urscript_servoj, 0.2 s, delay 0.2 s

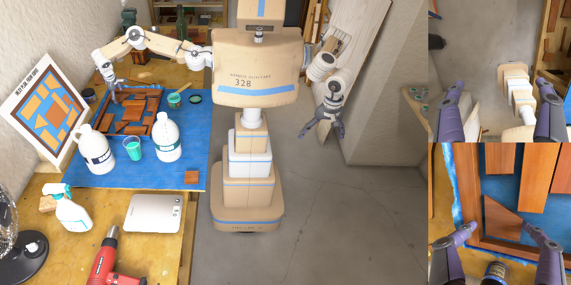R joints 55 117 -100 61 -69 22 40, -103 -749 44, -24 1 -97, 97 -3 -24, 82, tips 0 -49 146, 0 50 147. L joints 135 -5 -147 52 -78 70 -140, 470 199 284, 0 0 -100, 0 -100 0, 126, tips 0 75 146, 0 -74 147. Torso joints 533. Base. Camera 1243 -157 1056, -69 -3 -72, -2 100 -3
servoj([0.9588, 2.0373, -1.7369, 1.0675, -1.1966, 0.3917, 0.6933]) # right
rq_move(88) # right
set_thumb([0.000, -0.049, 0.146]) # right
set_index([0.000, 0.050, 0.147]) # right
servoj([2.3612, -0.0906, -2.5719, 0.9087, -1.3588, 1.2263, -2.4415]) # left
rq_move(0) # left
set_thumb([0.000, 0.075, 0.146]) # left
set_index([0.000, -0.074, 0.147]) # left
set_torso([0.533])
set_base([0.000, 0.000, 0.0000])

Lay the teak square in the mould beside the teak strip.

servoj([0.9577, 2.1048, -1.6977, 1.0660, -1.2032, 0.4582, 0.6342]) # right
rq_move(89) # right
set_thumb([0.000, -0.050, 0.146]) # right
set_index([0.000, 0.049, 0.147]) # right
servoj([2.3621, -0.0889, -2.5693, 0.9107, -1.3605, 1.2238, -2.4418]) # left
set_base([0.000, 0.000, -0.0002])
